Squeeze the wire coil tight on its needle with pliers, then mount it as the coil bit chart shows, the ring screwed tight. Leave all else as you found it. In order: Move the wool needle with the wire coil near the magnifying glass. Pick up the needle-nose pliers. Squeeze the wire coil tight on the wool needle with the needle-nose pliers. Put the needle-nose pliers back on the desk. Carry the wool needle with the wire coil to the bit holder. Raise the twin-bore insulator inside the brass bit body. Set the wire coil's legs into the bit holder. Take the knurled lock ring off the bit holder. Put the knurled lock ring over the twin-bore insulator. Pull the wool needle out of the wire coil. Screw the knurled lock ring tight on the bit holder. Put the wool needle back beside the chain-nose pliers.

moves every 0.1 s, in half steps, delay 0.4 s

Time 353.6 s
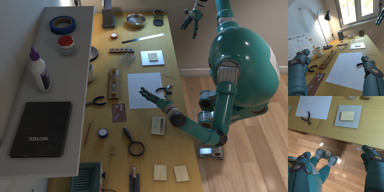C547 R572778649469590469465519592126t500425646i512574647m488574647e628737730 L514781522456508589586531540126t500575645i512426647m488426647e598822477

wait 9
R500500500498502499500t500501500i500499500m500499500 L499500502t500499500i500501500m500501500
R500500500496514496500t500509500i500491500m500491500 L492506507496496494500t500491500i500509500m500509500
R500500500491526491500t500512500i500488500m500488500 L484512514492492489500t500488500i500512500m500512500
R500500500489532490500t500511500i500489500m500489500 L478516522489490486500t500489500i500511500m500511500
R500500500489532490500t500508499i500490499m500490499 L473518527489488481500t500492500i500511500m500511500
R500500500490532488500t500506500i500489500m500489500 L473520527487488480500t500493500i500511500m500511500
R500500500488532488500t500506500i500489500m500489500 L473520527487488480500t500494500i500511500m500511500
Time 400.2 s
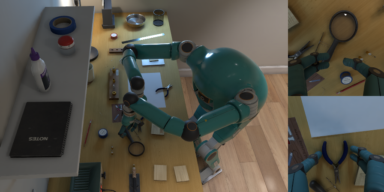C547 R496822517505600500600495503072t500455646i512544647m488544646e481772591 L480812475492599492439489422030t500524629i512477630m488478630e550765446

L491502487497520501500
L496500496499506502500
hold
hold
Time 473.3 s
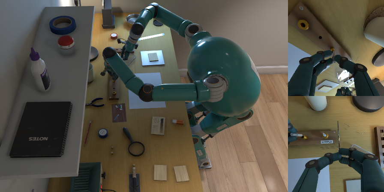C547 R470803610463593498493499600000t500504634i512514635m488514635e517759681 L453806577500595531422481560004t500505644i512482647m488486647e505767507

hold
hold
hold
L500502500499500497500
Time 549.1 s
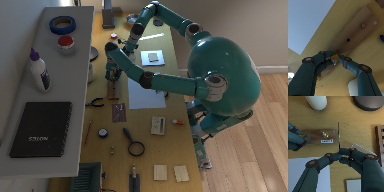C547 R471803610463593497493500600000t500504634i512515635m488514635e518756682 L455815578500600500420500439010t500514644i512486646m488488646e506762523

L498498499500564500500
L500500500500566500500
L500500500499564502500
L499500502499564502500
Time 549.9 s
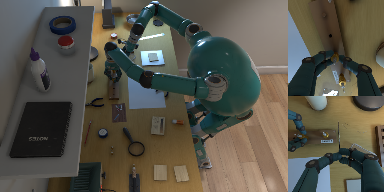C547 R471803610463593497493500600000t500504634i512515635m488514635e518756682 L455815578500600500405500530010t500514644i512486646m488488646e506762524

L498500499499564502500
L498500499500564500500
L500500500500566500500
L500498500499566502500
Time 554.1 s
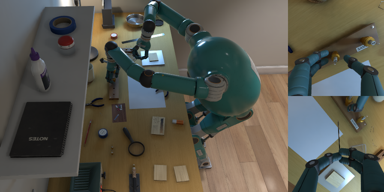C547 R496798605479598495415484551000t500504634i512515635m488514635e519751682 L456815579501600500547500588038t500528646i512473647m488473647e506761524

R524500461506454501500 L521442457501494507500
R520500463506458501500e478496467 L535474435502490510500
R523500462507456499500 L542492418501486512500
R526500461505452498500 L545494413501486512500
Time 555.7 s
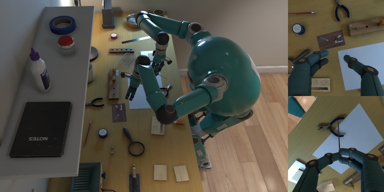C547 R523798574495600496442494419000t500504634i512515635m488514635e499753646 L483794525471596499516506599038t500528646i512473647m488473647e524751459

R500500500 L501500498500500500500
hold
hold
B498497496
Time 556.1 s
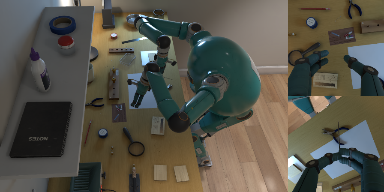C547 R527798570500600500461500408000t500504634i512515635m488514635e497754638 L489793513466594498509506599038t500528646i512473647m488473647e537750447

B494491487
B489483474
B485476464
B483472460
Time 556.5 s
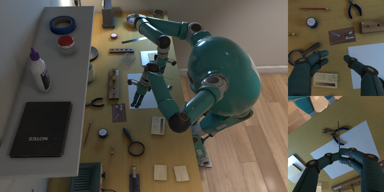C547 R527798570500600500461500408000t500504634i512515635m488514635e497754637 L489793513466594498509506599038t500528646i512473647m488473647e537750447

B483473461
B485477467
B490485477
hold
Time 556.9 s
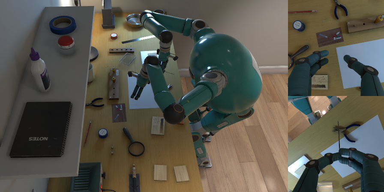C547 R531798585500600500453500412000t500504634i512515635m488514635e506754651 L489793532466594501518506598038t500528646i512473647m488473647e533750458

hold
hold
L500500500
hold
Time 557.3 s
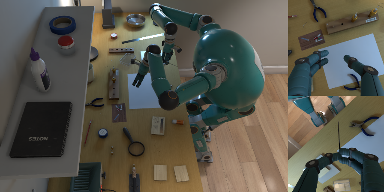C547 R538798601500600499446499416000t500504634i512515635m488514635e520754671 L492793552466594503526506596038t500528646i512473647m488473647e528750477

hold
hold
R500518500
R500540500
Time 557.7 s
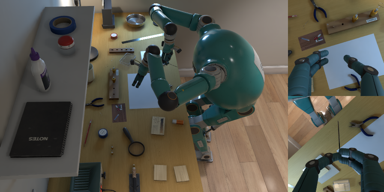C547 R538798600500600500446500416000t500504634i512515635m488514635e520754671 L491793550466594503526506596038t500528646i512473647m488473647e527750477

R500560500
R498574499
R498570499
R500560500
R500546500
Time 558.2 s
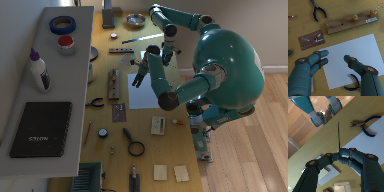C547 R538802600500600500446500416000t500504634i512515635m488514635e520757671 L491793550466594503526506596038t500528646i512473647m488473647e527750477

R500536500
R500528500
R500522500
hold
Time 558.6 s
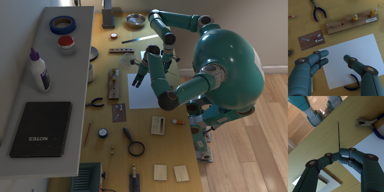C547 R538816600500600500446500416000t500504634i512515635m488514635e520767672 L491793551466594503526506596038t500528646i512473647m488473647e527750477

R500502500
hold
hold
hold
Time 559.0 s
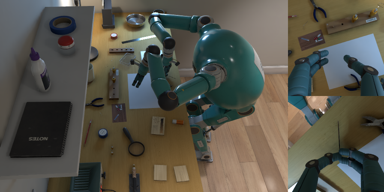C547 R538823600500600500446500416000t500504634i512515635m488514635e520771672 L491793551466594503526506596038t500528646i512473647m488473647e527750477

R500504500
R500506500
R500506500
R500506500
R500506500
R500506500
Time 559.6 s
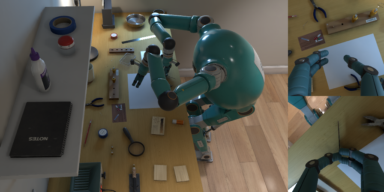C547 R538823600500600500446500416000t500504634i512515635m488514635e520772673 L491793550466594503526506596038t500528646i512473647m488473647e527750477

R500506500
R500506500
R500500500
hold
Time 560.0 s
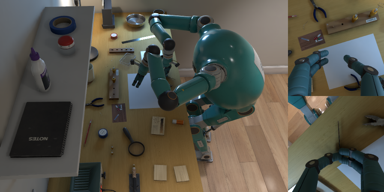C547 R538825600500600500446500416000t500504634i512515635m488514635e520772673 L491793550466594503526506596038t500528646i512473647m488473647e527750477

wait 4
Rt500515487i500486492m500486492
Rt500507495i500493497m500494497
Rt500499500i500501500m500501500
Rt500498500i500502500m500502500
Rt500496500i500504500m500503500
Rt500495501i500505500m500505500
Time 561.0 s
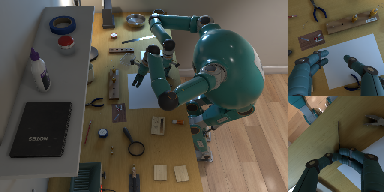C547 R538825600500600500446500416000t500504634i512515635m488514635e520773673 L491793550466594503526506596038t500528646i512473647m488473647e527750477

Rt500482500i500508498m500508498
Rt500483498i500505497m500503497
Rt500481496i500501497m500499497
Rt500490496i500496498m500497498
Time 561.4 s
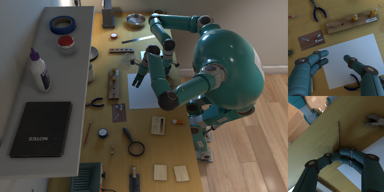C547 R538825600500600500446500416000t500502634i512516635m488515635e520773673 L491793551466594503526506596038t500528646i512473647m488473647e527750477

Rt500497498i500495499m500497499
hold
hold
Rt500501500
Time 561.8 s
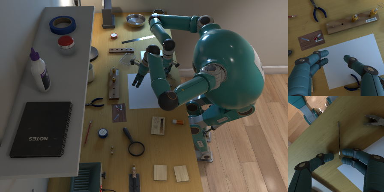C547 R538825600500600500446500416019t500485632i512522632m488520632e520773673 L491793551466594503526506596038t500528646i512473647m488473647e527750477

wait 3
R498496499
R500490500
R500474500
R500458500
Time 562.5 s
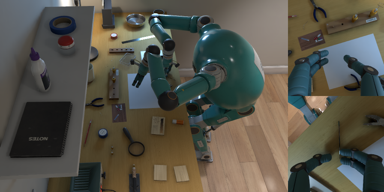C547 R538825600500600500446500416018t500482630i512517631m488517631e520773673 L491793551466594503526506596038t500528646i512473647m488473647e527750477

R496444496498508504500
R492438494495520506500
R489440490492526507500
R486448488489528508500
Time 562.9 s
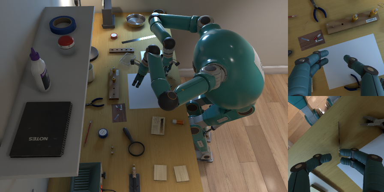C547 R538821600500600499446500416018t500482630i512517631m488517631e520771672 L491793551466594503526506596038t500528646i512473647m488473647e527750477

R484454488489530508500
R487460489492528507500
R491472491495518506500
R497488496496508503500
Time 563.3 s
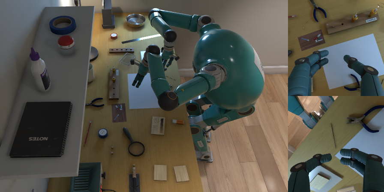C547 R535809598495600495435493425018t500482630i512517631m488517631e520763672 L491793551466594503526506596038t500528646i512473647m488473647e527750477

hold
hold
hold
hold
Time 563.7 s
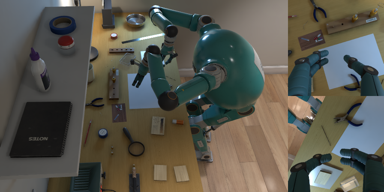C547 R533802596489599491424486437018t500482630i512517631m488517631e520758672 L491793550466594503526506596038t500528646i512473647m488473647e527750477

hold
hold
hold
hold
